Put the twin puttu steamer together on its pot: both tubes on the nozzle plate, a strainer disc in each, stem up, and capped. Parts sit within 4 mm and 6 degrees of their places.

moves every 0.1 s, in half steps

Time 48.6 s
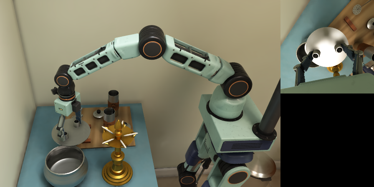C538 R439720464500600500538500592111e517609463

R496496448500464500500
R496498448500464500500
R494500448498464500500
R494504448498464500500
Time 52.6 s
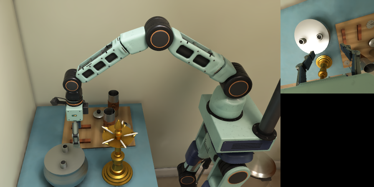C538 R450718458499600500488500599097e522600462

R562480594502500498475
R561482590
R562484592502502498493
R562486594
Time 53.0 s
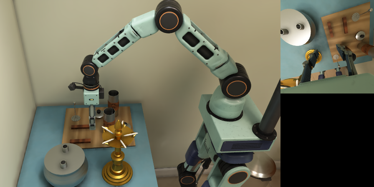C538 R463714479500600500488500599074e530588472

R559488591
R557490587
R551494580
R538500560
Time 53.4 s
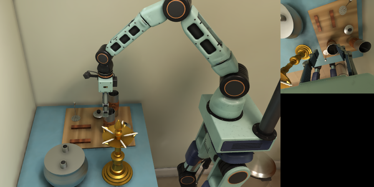C538 R475712497500600500489500599074e537582482

R528506540
R517508523
R506506511
R501504504
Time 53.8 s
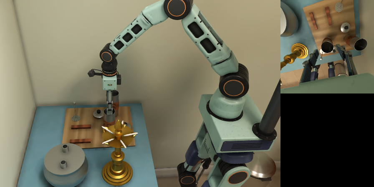C538 R478714501500600500488500599074e539582485

hold
R500500500
hold
R500502500
R500508500
R500516500
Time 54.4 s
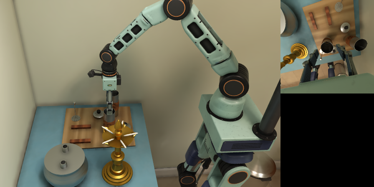C538 R478714501500600500489500599074e538582485

R500532500
R498544500
R498544500
R500536500
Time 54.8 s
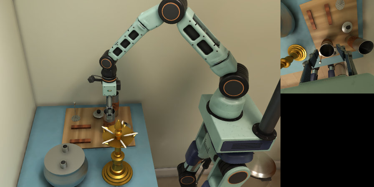C538 R478723501501600500489500599074e534587486

R500522500
R500510498
hold
R500500500
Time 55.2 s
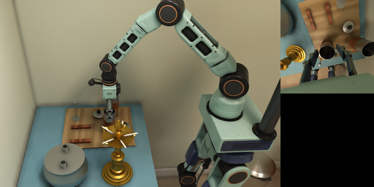C538 R478726501500600500488500599074e533588486

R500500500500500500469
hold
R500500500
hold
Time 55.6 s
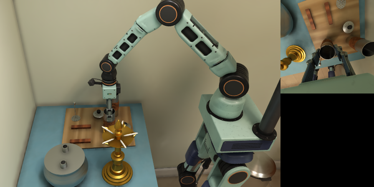C538 R478726501500600500489500599056e533588486

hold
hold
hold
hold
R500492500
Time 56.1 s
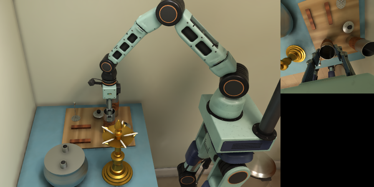C538 R478726501500600500488500599055e533588486

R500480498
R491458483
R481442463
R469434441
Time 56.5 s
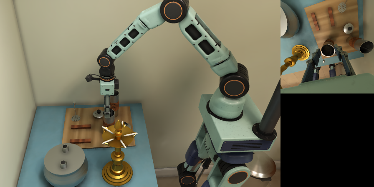C538 R475716496500600500489500599057e535584483

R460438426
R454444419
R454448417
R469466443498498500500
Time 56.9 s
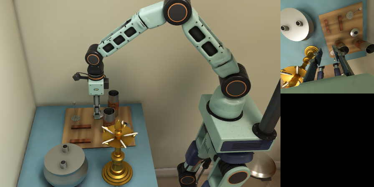C538 R465704479500600501488499599043e536581474

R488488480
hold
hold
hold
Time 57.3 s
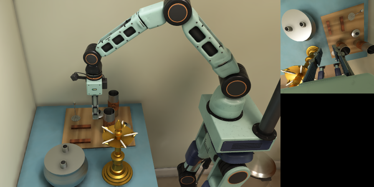C538 R465703478500600500488500599043e536582473

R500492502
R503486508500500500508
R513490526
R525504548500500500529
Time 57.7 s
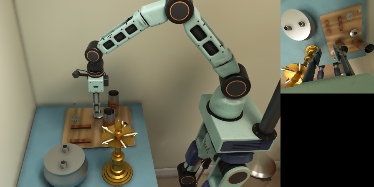C538 R467701482500600500488500599055e538580474

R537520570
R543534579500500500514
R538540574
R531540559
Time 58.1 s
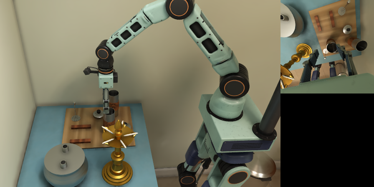C538 R475709498500600500488500599074e539580482

R519532537
R512524520
R506516509
R501508504
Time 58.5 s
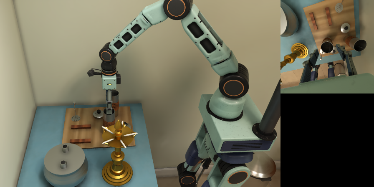C538 R478713502500600500488500599074e538582485

hold
R500500500
hold
R500500500
R498502500
R500508498
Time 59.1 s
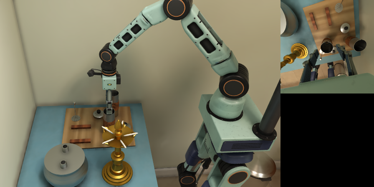C538 R477714502500600500488500599074e538582485

R500516498
R500530498
R500544500
R500546500
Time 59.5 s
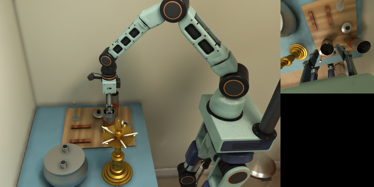C538 R477720501500600500488500599074e535585486

R502536500
R500522500
R500512500
hold
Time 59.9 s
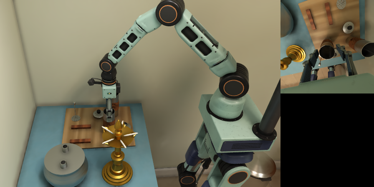C538 R477725501500600500488500599074e532588487

hold
R502500500500500500469
hold
R500500500
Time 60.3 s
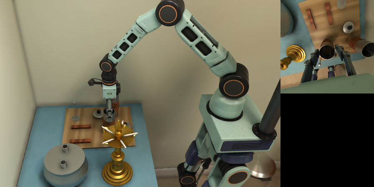C538 R478726501500600500488500599060e532588487

hold
hold
hold
hold
hold
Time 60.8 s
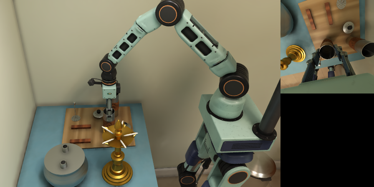C538 R478726501500600500488500599055e532588487

R500492500
R497480496
R490458481
R481440463
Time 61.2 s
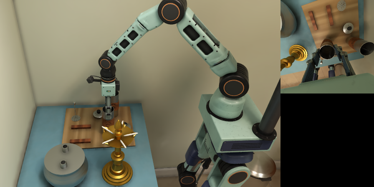C538 R476719499500600500488500599055e534586485

R469432443
R462436428
R454442417
R453446413
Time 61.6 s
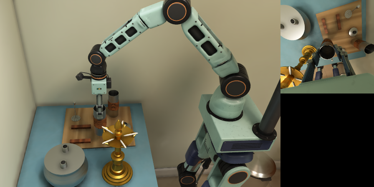C538 R469707485500600500488500599055e536582476

R453450413
R451452411
R451454409
R453456409
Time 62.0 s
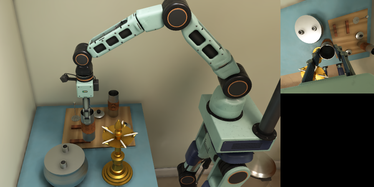C538 R457695463501600500488500599055e534583467

R453458409
R450460407
R448466408
R448472408
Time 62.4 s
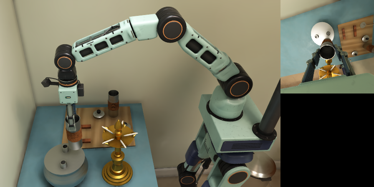C538 R446687443501600501488499599055e529589458

R451486413
R457500422
R472514446
R485522472
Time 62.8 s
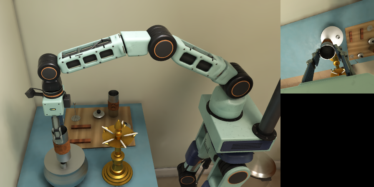C538 R438689429501600501488499599055e522602449

R494518489
R497510496498500500500
R500506500
hold
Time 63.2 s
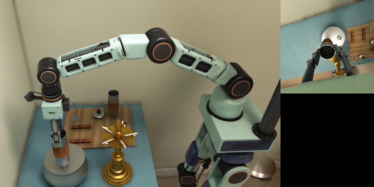C538 R438691428500600500488500599055e521604449

hold
hold
R500504502
R498510502
R499518504
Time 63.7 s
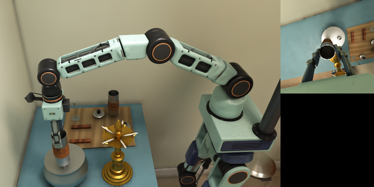C538 R437693428500600500488500599055e521604449

R498522502
R500522502
R500520500
R500520500
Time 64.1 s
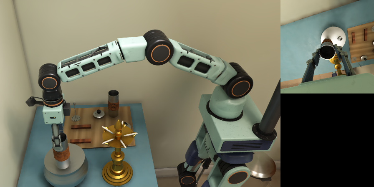C538 R437697429500600500488500599055e520606449

R500520500
R500526500
R500528500
R500522500
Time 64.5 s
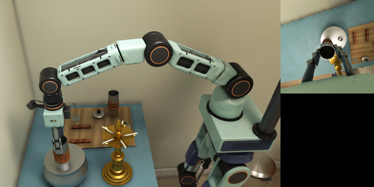C538 R437701429500600500488500599055e520607449

R500514500
hold
hold
R500506500
R500502500500500500514
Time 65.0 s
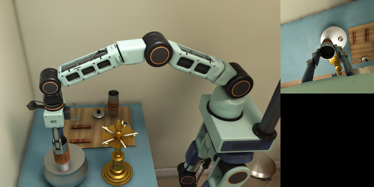C538 R437701428500600500488500599055e520607449

hold
R500500500
hold
hold
hold
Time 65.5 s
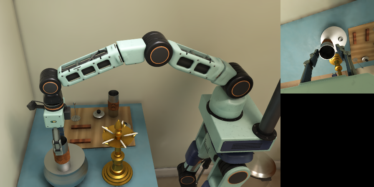C538 R437701428500600500488500599070e520607449

R500492500
R500480500
R500456502
R503438508
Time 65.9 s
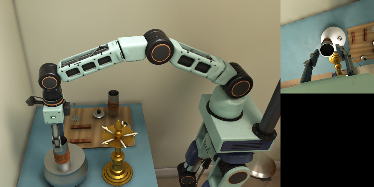C538 R437694429500600500488500599070e521605449

R512438530500504500500
R523450559500506500500
R532472584500512500500
R539490599500518498500
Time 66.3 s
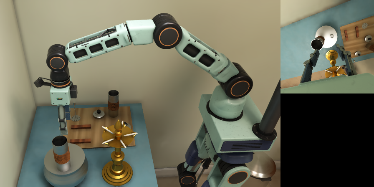C538 R443686443500600500495500600070e526594455

R542506604500520498500
R540514605500520500503
R539518603502520500500
R539522603502522498500
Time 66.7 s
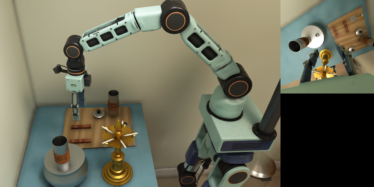C538 R452689465500600500510500599073e533585464

R539526601500522498500
R539528601500520500500
R541528602502520500500
R541528598502522500500
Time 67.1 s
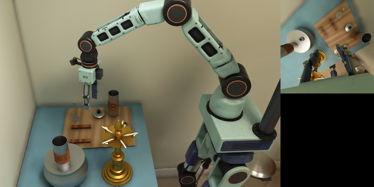C538 R461695487500600500526500597073e536582473

R539530599500522500500
R539530601500522500500
R539532603500520498500
R539532599502520498500
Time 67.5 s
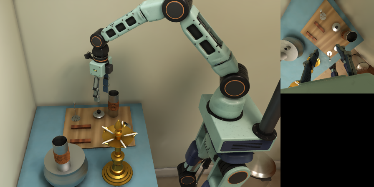C538 R469702509500600499541500591073e537582482

R537534599502520500500
R538534597500520500500
R537534591500516500500
R529532580502510502500
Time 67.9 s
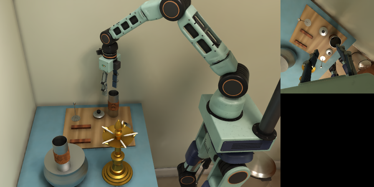C538 R477709530500600499553500585073e537585492

R523528559502506500500
R515520538
R508514521
R502510510
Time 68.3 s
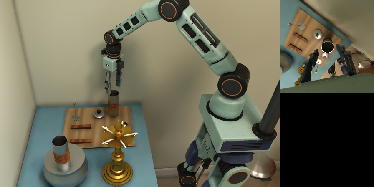C538 R480713537501600500554500584073e537588497

hold
hold
hold
R502508500
R502518500
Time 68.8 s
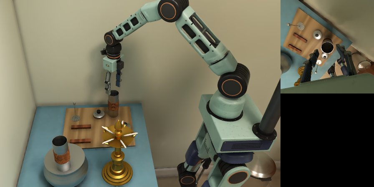C538 R480714537501600500554500584073e536589497

R502532500
R500542500
R500544500
R500538500
